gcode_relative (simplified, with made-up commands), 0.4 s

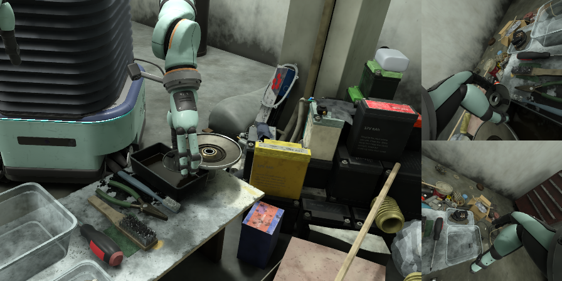R 551 100 470, 0 0 -100, 100 0 0, 81, tips 13 -10 103, 18 89 104, 3 90 105. L 476 334 301, 0 1 -100, -96 -28 0, 66, tips 13 -3 105, 18 -82 107, 3 -80 105. Camera 989 337 637, -86 8 -50, 5 100 8

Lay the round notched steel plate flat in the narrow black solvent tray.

T2 G91 G1 X-67.9 Y-38.5 Z1.8 A-0.4 B0.0 C-1.7 S50.7
